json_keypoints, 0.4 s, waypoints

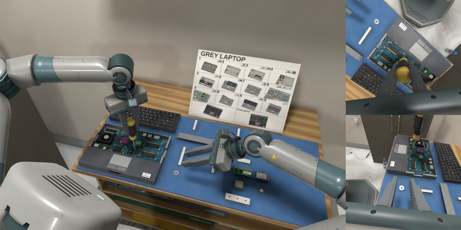R 467 -183 940, 15 78 -61, 98 -19 -1, 32. L 541 22 996, 0 0 -100, -62 79 0, 29. Base. Camera -56 -180 1696, 69 6 -72, 8 -100 0
{"right": {"points": [449.6, -276.4, 1013.3, 441.8, -178.2, 940.0, 492.7, -188.2, 939.6]}, "left": {"points": [541.1, 21.3, 1115.7, 526.3, 40.7, 995.7, 556.3, 2.4, 995.7]}, "base": [0.0, 0.0, 0.000]}

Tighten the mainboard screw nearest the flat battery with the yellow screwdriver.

{"right": {"points": [449.7, -276.5, 1013.3, 441.9, -178.2, 940.1, 492.8, -188.2, 939.6]}, "left": {"points": [540.3, 20.3, 1113.7, 547.9, 38.9, 993.8, 533.0, 2.2, 993.7]}, "base": [0.0, 0.1, 0.000]}
